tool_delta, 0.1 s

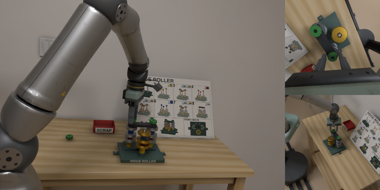R -1 335 912, 0 100 0, -24 0 -97, 38. Base. Camera 1319, 3 25 97, 99 -12 0

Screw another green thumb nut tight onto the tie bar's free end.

R500500500500500499500 B500500500
